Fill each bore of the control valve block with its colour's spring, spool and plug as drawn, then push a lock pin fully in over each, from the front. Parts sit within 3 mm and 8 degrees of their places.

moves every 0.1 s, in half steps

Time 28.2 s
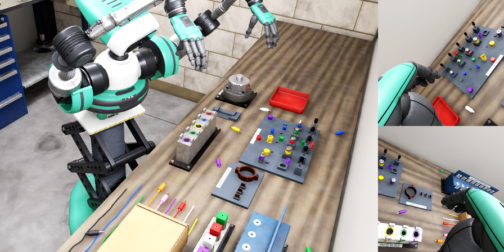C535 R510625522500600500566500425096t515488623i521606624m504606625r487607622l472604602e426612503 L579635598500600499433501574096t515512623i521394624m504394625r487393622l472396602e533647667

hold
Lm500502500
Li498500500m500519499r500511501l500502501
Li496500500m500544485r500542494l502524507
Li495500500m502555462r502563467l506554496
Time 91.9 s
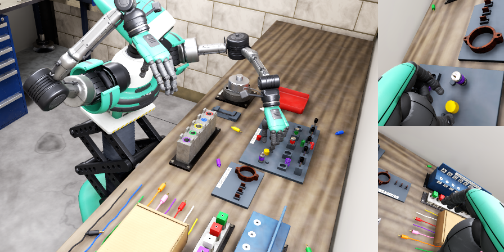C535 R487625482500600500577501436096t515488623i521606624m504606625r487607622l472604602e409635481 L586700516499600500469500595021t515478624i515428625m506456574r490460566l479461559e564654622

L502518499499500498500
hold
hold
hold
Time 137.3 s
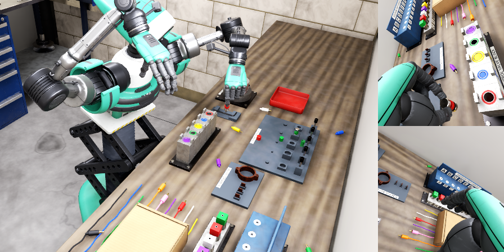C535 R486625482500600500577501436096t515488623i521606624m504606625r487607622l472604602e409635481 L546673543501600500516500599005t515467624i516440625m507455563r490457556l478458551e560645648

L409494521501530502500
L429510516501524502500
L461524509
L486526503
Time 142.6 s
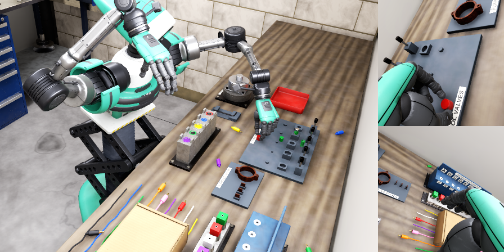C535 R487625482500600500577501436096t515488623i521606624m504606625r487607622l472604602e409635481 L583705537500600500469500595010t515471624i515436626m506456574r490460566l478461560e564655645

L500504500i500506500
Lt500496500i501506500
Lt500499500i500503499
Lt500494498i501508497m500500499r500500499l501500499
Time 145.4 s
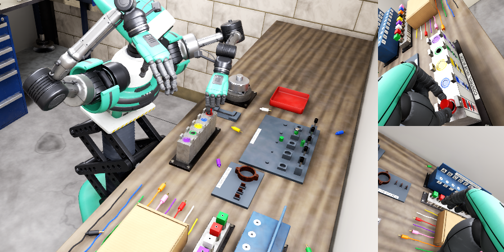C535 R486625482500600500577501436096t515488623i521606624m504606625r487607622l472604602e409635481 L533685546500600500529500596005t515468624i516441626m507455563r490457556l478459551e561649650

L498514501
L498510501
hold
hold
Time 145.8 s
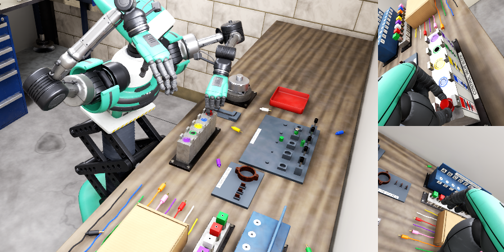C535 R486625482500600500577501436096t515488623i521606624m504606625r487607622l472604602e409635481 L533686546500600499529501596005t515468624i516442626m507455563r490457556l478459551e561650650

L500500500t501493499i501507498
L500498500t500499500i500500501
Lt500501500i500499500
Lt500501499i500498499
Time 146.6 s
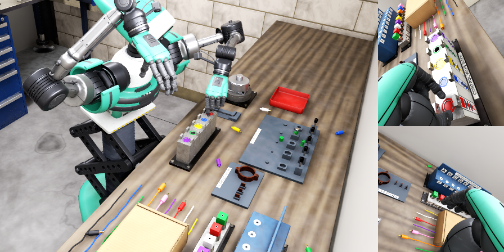C535 R486625482500600500577501436096t515488623i521606624m504606625r487607622l472604602e409635481 L533686546500600500529500596014t515474624i515435625m507456565r490458557l478459552e561650650

Lt500501501m500501508r500502507l501502506
L500496500i500499500m500500505
L506478500m500499504r500500503l500500503
L516462498501496497500m500500502r500500502l500500502
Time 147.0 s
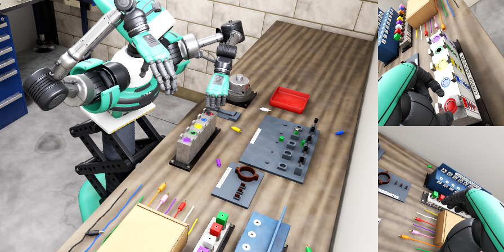C535 R486625482500600500577501436096t515488623i521606624m504606625r487607622l472604602e409635481 L534685546500600500529500596015t515474625i515432625m507456570r490459563l478461557e561649650

L540472493502482495500m500500502r500500502
L562492488505470491500m499500502e496482495
L578504486504464490500m499500502r500500502l501500501e495482493
L584506484504462490500
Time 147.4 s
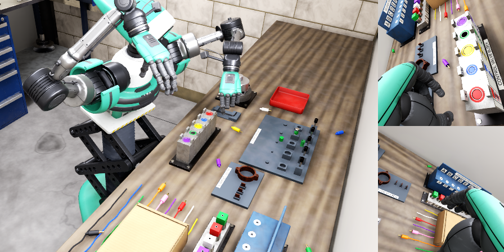C535 R486625482500600500577501436096t515488623i521606624m504606625r487607622l472604602e409635481 L548682543506600503508496600015t515474625i515432625m506456573r490459566l479461559e560646648

L584510484504462490500m500500502
L582510484506462489500m500500501
L582508484506462489500
L584508484506462489500e501486470
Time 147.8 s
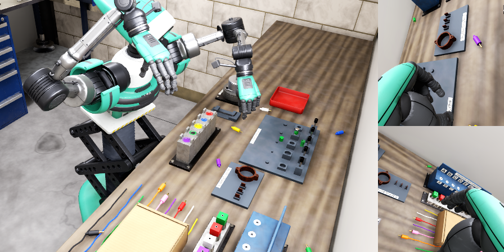C535 R486625482500600500577500436096t515488623i521606624m504606625r487607622l472604602e409635481 L565683540510599510480492598014t515474625i515432625m506456574r490459566l479461559e561644644

L584510484506462487500e498480468
L584508484504462488500
L584508484504462488500
L584510484506462489500
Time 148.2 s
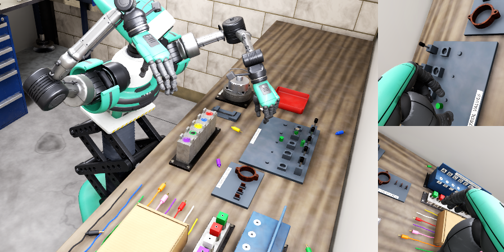C535 R486625482500600500577501436096t515488623i521606624m504606625r487607622l472604602e409635481 L583685537514598517453492588014t515474625i515432625m506456574r490459566l479461559e561641637

L584510484506462489500
L584510484506462489500e497492443
L584510484506462487500e494492438
L586508483506462487500e492496432
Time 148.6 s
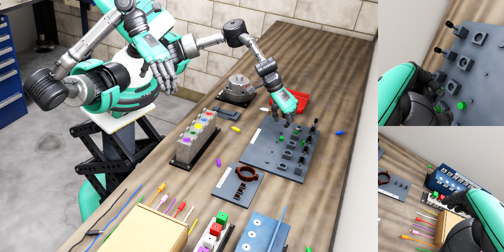C535 R487625482500600500577501436096t515488623i521606624m504606625r487607622l472604602e409635481 L601687534515596525430492571014t515474625i515432625m506456574r490459566l479461559e560640625

L586508483504462490500
L584510484504462490500
L576514485506462487500
L565522485506464487500
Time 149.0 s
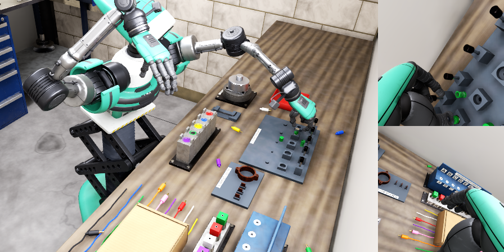C535 R487625482499600500577501436096t515488623i521606624m504606625r487607622l472604602e409635481 L618689530514594533413495549014t515474625i515432625m506456574r490459566l479461559e558643608

L546540490506466489500
L527556493504468490500
L514552497503476492500
L506536498502486495500
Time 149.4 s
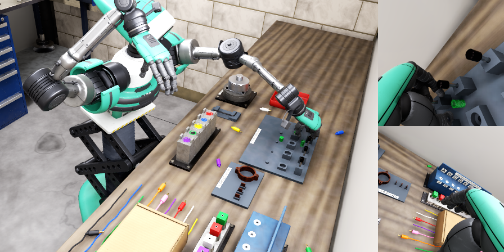C535 R487625482499600500577501436096t515488623i521606624m504606625r487607622l472604602e409635481 L623699529511592538405499530014t515474625i515432625m506456574r490459566l479461559e555650596

L500516500
hold
hold
L500500500
hold
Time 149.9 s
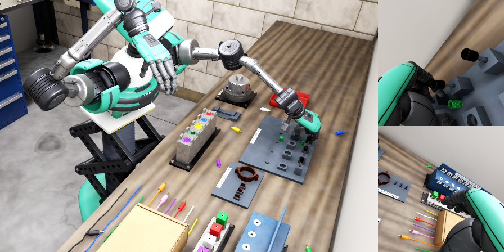C535 R486625482500600500577501436096t515488623i521606624m504606625r487607622l472604602e409635481 L623700529512592538404500529014t515474625i515432625m506456574r490459566l479461559e555652595

L500502500
L499504503500498500500
hold
hold
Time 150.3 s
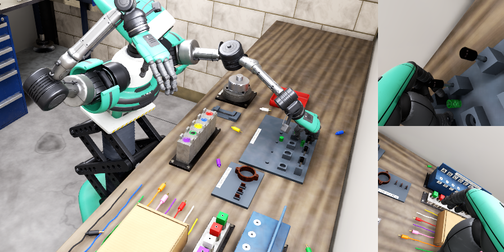C535 R486625482500600500577501436096t515488623i521606624m504606625r487607622l472604602e409635481 L623701530511592538404500529014t515474625i515432625m506456574r490459566l479461559e555652595

hold
L500510500t500493500i500505500
L500520500
L501520502t500494500i500505500
L501510502t500494500i500505500
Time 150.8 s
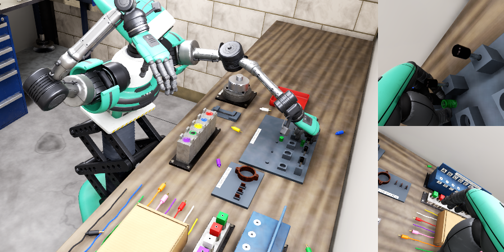C535 R487625482500600500577501436096t515488623i521606624m504606625r487607622l472604602e409635481 L623704530511592538404500528006t515468625i515437625m506456574r490459566l479461559e555653595

L500504500t500494500i500505500
Lt500494500i501506500
Lt501496498i501504498
Lt501492497i501508497m500500498r500500498l500500499
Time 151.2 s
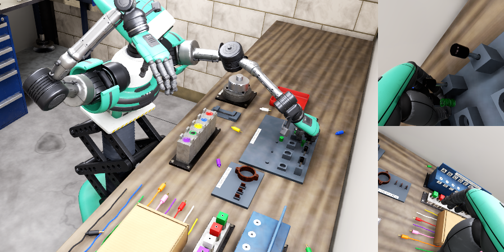C535 R486625482500600500577501436096t515488623i521606624m504606625r487607622l472604602e409635481 L623704530511592538404500528002t514465625i516439626m506456574r490459566l479461559e555653595

Lt502488495i502512495m500500497r500500497l500500497
Lm500500497l501500497
L498494501t502488496m500500497r500500497
L498474501i502511497m500500497r500500497l501499498e495482498
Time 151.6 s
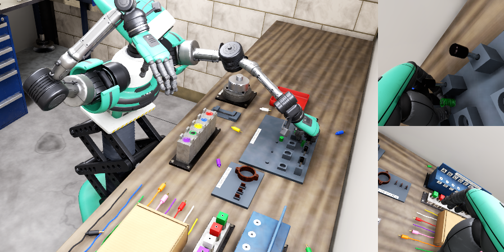C535 R487625482500600500577501436096t515488623i521606624m504606625r487607622l472604602e409635481 L623704530511592538404500529001t515464624i516440625m506456571r490459563l479461556e555653595

L496450500500502500500m500500497l500500498
L480434497500508500500m500500497r500500497l500500498
L457436494500516500500m500500497l500500498
L434454492500526500500
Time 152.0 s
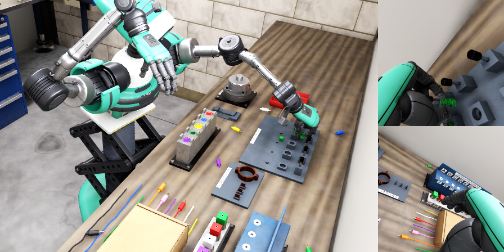C535 R487625482500600500577501436096t515488623i521606624m504606625r487607622l472604602e409635481 L619693529514592538406500534001t515464624i516440626m506456567r490460560l479460554e555646598

L419472492501534502500m500500497r500499497l500499498
L412482490501538502500e505462556
L407484488501538502500e500466549
L404486487501538502500m500499498r500499499l500499499e500474543
